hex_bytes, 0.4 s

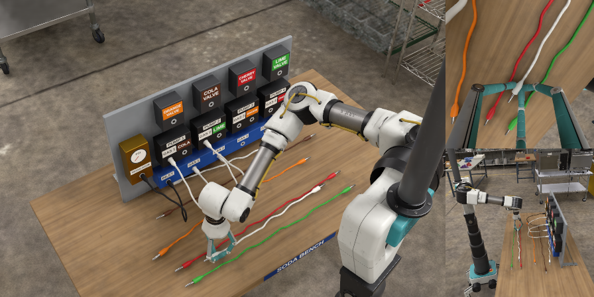R -34 1481 931, 0 100 0, 57 0 -82, 7, tips 0 -15 199, 4 7 197, -3 7 196. Base. Camera 1492, -1 73 69, 100 1 0

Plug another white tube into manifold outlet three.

8017FC770800800800E838007F18048377E18147CC7F9818800800800
